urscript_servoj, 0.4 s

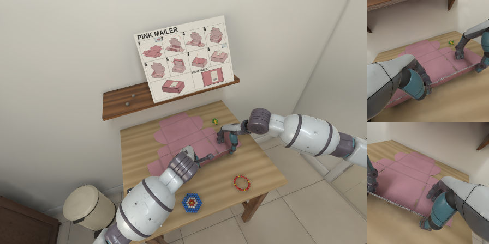R joints 76 52 -55 107 56 -65 47, 733 -189 822, -15 24 -96, 99 12 -12, 70, tips 21 13 153, 30 104 155, 6 103 154. L joints 76 36 -61 117 33 -78 76, 685 -5 834, -4 -31 -95, -100 -4 6, 0, tips 22 -46 152, 29 -63 152, 6 -65 153. Torso joints 411. Base. Camera 293 122 1551, 68 -16 -71, -33 -94 -11
servoj([1.3289, 0.9052, -0.9531, 1.8707, 0.9718, -1.1328, 0.8121]) # right
rq_move(106) # right
set_thumb([0.021, 0.013, 0.153]) # right
set_index([0.030, 0.104, 0.155]) # right
set_middle([0.006, 0.103, 0.154]) # right
servoj([1.3325, 0.6283, -1.0586, 2.0362, 0.5776, -1.3614, 1.3184]) # left
rq_move(255) # left
set_thumb([0.022, -0.046, 0.152]) # left
set_index([0.029, -0.063, 0.152]) # left
set_middle([0.006, -0.065, 0.153]) # left
set_torso([0.411])
set_base([0.000, 0.000, 0.0000])

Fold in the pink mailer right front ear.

servoj([1.4177, 0.7919, -0.9734, 1.6934, 1.1210, -1.1519, 0.5255]) # right
rq_move(105) # right
set_middle([0.006, 0.102, 0.154]) # right
servoj([1.3262, 0.6256, -1.0646, 2.0245, 0.5765, -1.3560, 1.3162]) # left
set_thumb([0.025, -0.070, 0.142]) # left
set_index([0.029, -0.050, 0.146]) # left
set_middle([0.007, -0.057, 0.149]) # left
